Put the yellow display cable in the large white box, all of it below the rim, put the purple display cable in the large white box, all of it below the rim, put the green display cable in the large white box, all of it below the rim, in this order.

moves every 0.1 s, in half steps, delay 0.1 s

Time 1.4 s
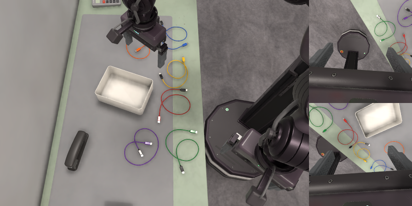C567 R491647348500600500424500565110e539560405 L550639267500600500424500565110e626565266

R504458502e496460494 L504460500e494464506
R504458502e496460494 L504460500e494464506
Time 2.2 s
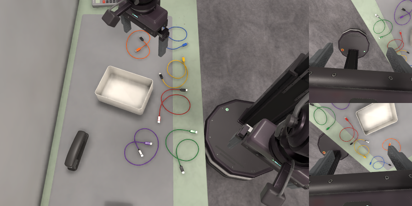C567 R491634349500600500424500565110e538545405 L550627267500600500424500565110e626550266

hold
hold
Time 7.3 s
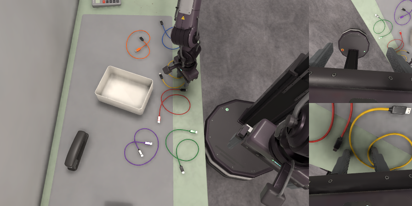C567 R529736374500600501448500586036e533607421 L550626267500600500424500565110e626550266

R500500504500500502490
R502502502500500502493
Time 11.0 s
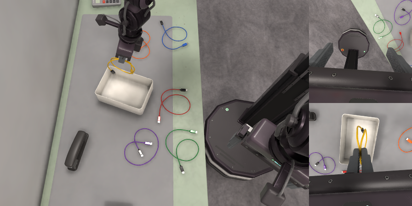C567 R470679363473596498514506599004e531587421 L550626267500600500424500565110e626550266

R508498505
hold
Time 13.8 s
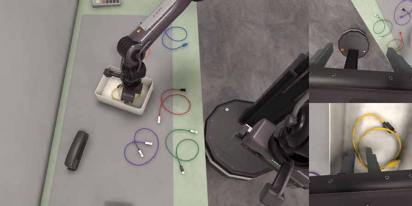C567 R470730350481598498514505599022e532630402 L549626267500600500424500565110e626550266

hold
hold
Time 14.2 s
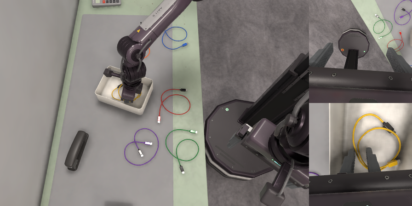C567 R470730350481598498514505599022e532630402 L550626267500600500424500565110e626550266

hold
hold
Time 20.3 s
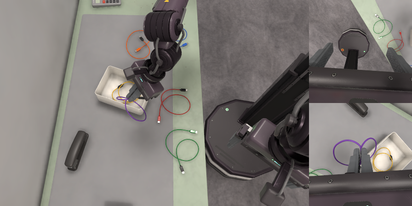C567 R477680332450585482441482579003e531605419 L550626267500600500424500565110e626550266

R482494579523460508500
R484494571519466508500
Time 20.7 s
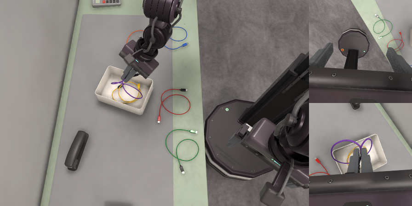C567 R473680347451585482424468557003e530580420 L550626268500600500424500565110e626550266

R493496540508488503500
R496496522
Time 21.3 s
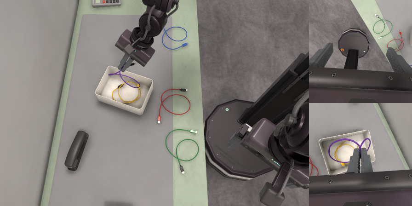C567 R470680355451585482420463547003e532570418 L549626267500600500424500565110e626550266

hold
R506498500
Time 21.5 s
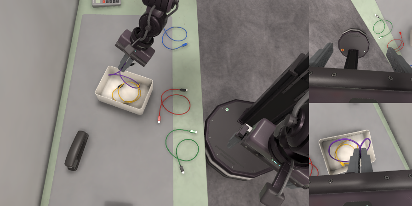C567 R470680355451585482420463547003e532570418 L550626267500600500424500565110e626550266

hold
hold
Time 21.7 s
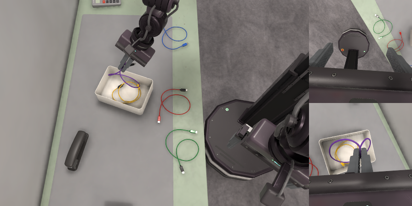C567 R470680355451585482420463547003e532570418 L550626267500600500424500565110e626550266

hold
hold
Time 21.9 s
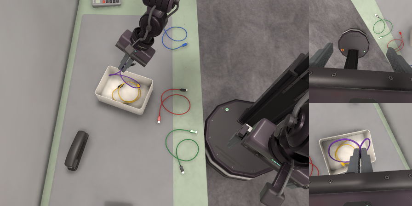C567 R470680355451585482420463547003e532570418 L550626267500600500424500565110e626550266

R504522500502498496500
R504546500505498490500
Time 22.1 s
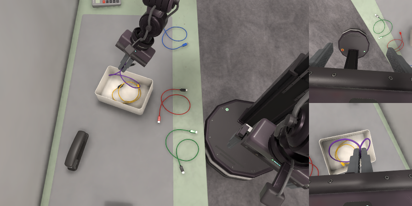C567 R470680355451585482420463547003e532570418 L550626267500600500424500565110e626550266

R504558500507500487500
R502560500509502485500
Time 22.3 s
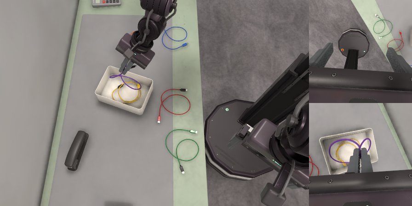C567 R470685355454587483418466546003e530576419 L550626267500600500424500565110e626550266

R502560504509502485500
R502558506509502483500
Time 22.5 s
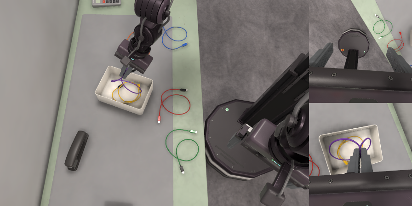C567 R470694354461591487416470545003e531596421 L549626267500600500424500565110e626550266

R498562500510500481500
R496570494510500479500
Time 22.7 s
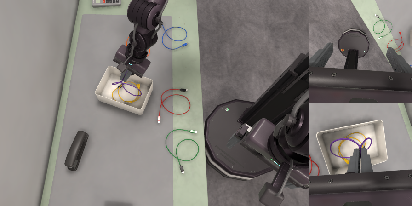C567 R469699355465593489415473545003e532604421 L549626268500600500424500565110e626550266

R497578490510500481500
R497580490509500483500
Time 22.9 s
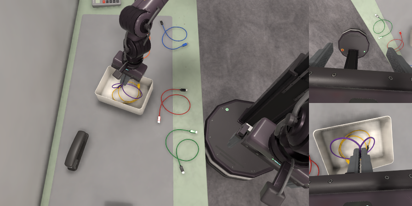C567 R469707355473596493413479544003e532617416 L550626268500600500424500565110e626550266

R499576492507500491500
R501566492
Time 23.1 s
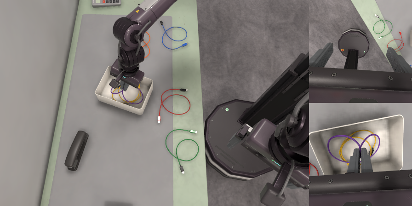C567 R468716353480598496411484543003e532625408 L550626267500600500424500565110e626550266

R500552498
R500536500500500502519
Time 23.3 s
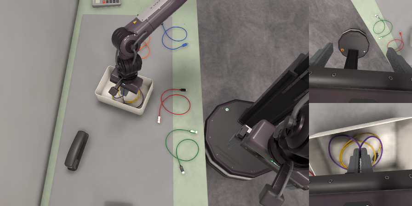C567 R468726352482598497411485543003e532630402 L549626267500600500424500565110e626550266

R502516500
hold
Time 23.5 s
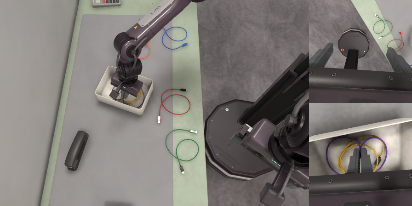C567 R468729352482598497411485543003e533631401 L550626267500600500424500565110e626550266

R502498500
hold
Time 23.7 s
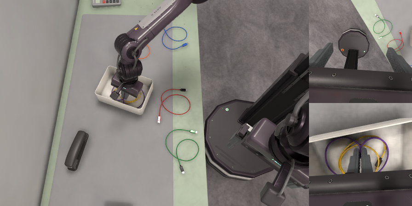C567 R468730352481598497411484543006e533632401 L550626267500600500424500565110e626550266

hold
hold
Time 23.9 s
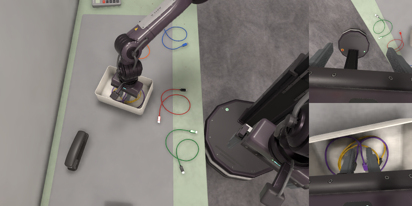C567 R468730352481598497411484543022e533632401 L550626267500600500424500565110e626550266

hold
hold
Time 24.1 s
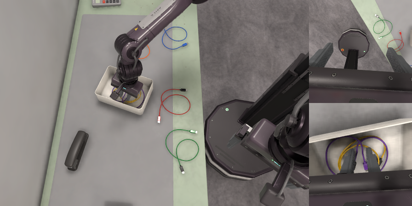C567 R468730352481598497411484543022e533632401 L550626267500600500424500565110e626550266

hold
R502496500
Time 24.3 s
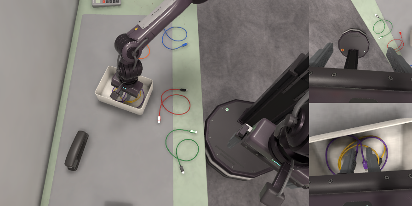C567 R468730352481598497411484543022e533632401 L550626267500600500424500565110e626550266

hold
hold
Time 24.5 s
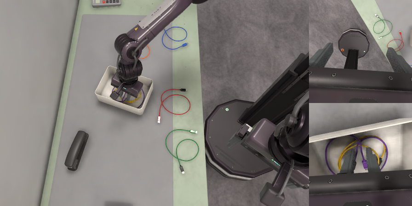C567 R467730352481598497411484543022e533632401 L550626267500600500424500565110e626550266

hold
hold
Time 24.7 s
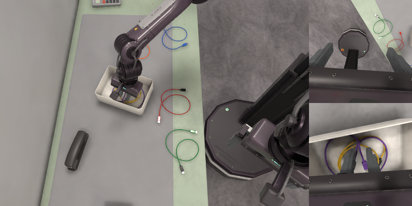C567 R467730352481598497411484543022e533632401 L550626267500600500424500565110e626550266

hold
hold
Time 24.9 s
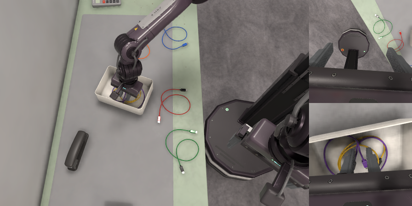C567 R467730352481598497411484543022e533632401 L550626267500600500424500565110e626550266

hold
R504472502
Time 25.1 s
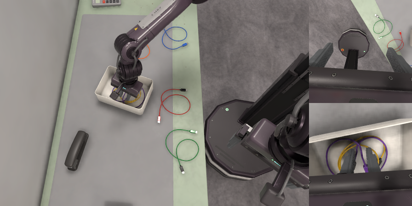C567 R467730352481598497411484543022e533632401 L550626267500600500424500565110e626550266

R504444502500502502500
R506422500496508506500
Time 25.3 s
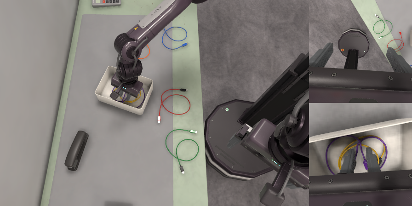C567 R467726352481598497411484543022e532629403 L549626267500600500424500565110e626550266

R514414495491512509540
R537420483489518515540
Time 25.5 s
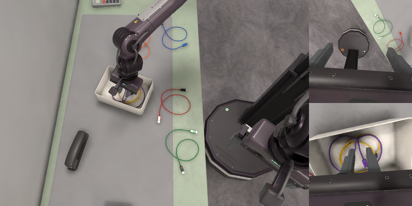C567 R468720352479598496413483545022e532627406 L549626267500600500424500565110e626550266

R563438469486524519540
R582464458482528521540e513470541
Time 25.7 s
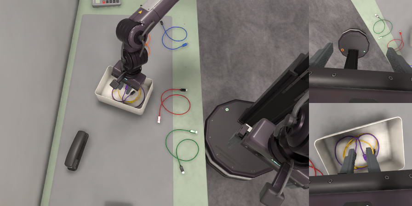C567 R471711350473596494417480552022e533622413 L549626267500600500424500565110e626550266

R592486451478530518534e514486529
R596496448477530514500
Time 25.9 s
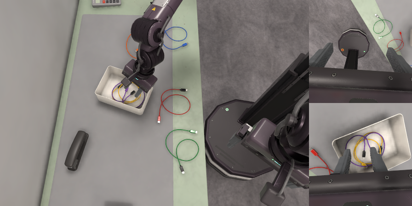C567 R482706344463592490427477564053e535617419 L550626267500600500424500565110e626550266

R596498448479532510500
R596498450480534504500
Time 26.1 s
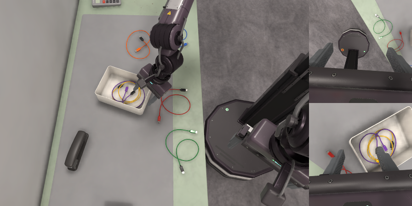C567 R492706338457589487436480574066e538621420 L550626267500600500424500565110e626550266

R596498450482534501500
R598500450486532495500
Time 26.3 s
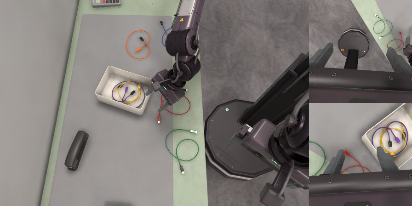C567 R503706333454588486447485583066e541628419 L550626267500600500424500565110e626550266

R598502448489532489500
R593506447491530485500
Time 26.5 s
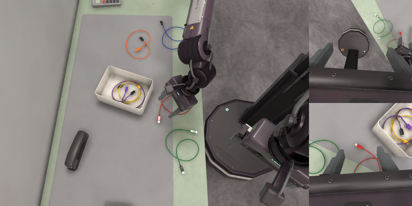C567 R511706329455588487455489589066e544633417 L550626267500600500424500565110e626550266

R584514451493528483500
R574530456497524484500
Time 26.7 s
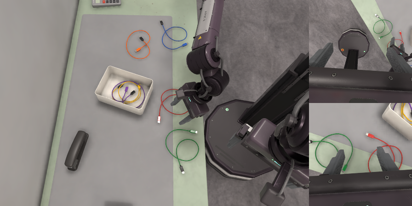C567 R521707323458590489465495594066e553646411 L550626267500600500424500565110e626550266

R559544461499520486500e535538445
R532546472499516490500e495508465
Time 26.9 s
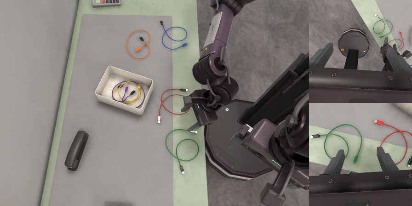C567 R529710318463593492474498597066e562654403 L550626267500600500424500565110e626550266

R507542487498510494500
R498524496500504496500
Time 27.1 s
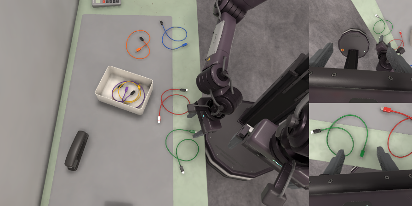C567 R533715314466594494481499598066e562656400 L550626267500600500424500565110e625550266

hold
R506498500
